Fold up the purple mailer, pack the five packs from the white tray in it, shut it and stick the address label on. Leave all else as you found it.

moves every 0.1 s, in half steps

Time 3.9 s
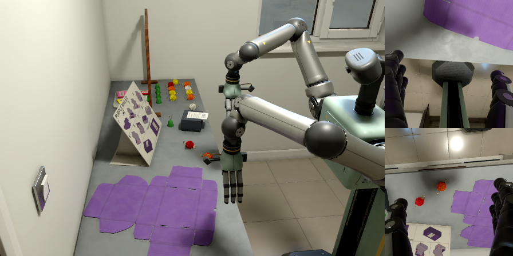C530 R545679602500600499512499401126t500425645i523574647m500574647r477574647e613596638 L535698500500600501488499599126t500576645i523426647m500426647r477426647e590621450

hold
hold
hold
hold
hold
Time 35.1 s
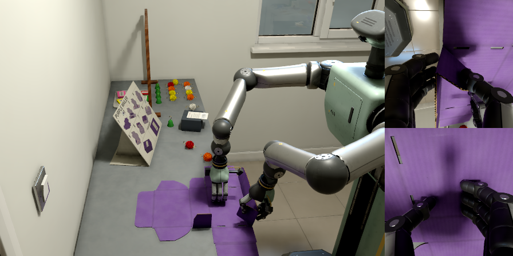C530 R530744541500600500509500400038t500471644i523526647m500527647r477527647e558640601 L560735507478597513403479492033t500527645i523477647m500476647r477476647e586634432

Ri500501500 L505500525488498500500i500506500m500505500
R507514507504500499500r500504501 L506502519488498500500i500500499m500505500e471494551
L506502513490500499500m500505500e476492543
Rr500504501e500506486 L505500511490500499500m500502500
L503500508492498499500t500496499i500504500m500501499r500503499
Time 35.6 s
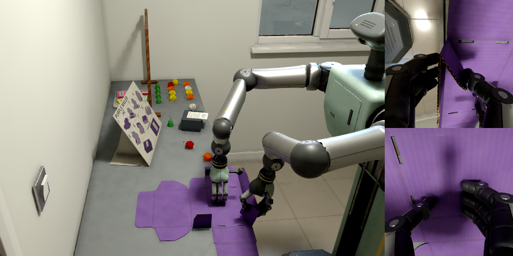C530 R530744541499600500509500400040t500471644i523527647m500528647r477528647e558640602 L561735512478598502403478493030t500529645i523479646m500481647r477475647e579632445

Rt500500501 L501500508494498499500t500493499i500505500m500502499r500504499
L503504504496500500500t500494499
Ri500501500
L500498500t500497499i500504499m500503499r500502499
Lt500496499m500504499r500502499
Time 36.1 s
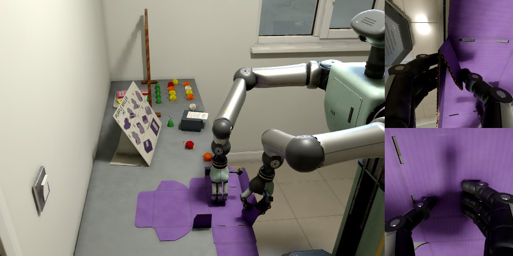C530 R530744541499600500509500400040t500471645i523527647m500528647r477528647e558639601 L561736513478598499403478493025t500525644i523482647m500482647r477478646e578632449

Rm500499500 Li500505499
Lt500495499i500506499m500505499r500503500
Rr500502501 Lm500505499r500503500
Lt500496499i500506498m500505499r500503500
Lt500496499i500506498m500505499r500503500
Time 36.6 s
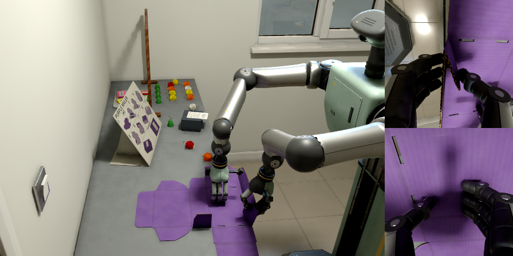C530 R530744541499600501509501400040t500471645i523527646m500528647r477528647e558639601 L561736513478598499403478493018t500521643i523485646m500485646r477482645e578632449

Rm500498500 Lt500495499m500505499r500503500
Li500505499
Li500505499m500504499r500502500
Lt500497500i500506499m500505499r500502500
Lt500497500
